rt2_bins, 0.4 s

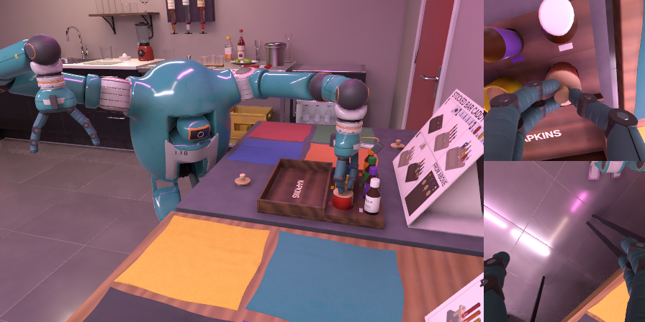R 328 -380 192, 0 0 -100, 0 100 0, 126, tips 0 -75 146, 12 74 147, -12 74 147. L 654 265 81, 0 0 -100, 57 -82 0, 8, tips 0 12 145, 12 -14 146, -12 -11 146. Base. Camera 1298 -259 485, -86 33 -38, 37 93 -2

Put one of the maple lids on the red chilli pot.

0 128 128 128 128 128 128 0 128 128 128 128 128 128 128 128 128 128 128 128 128 128 128 217 128 137 129 128 120 129 128 120 129 128 128 128
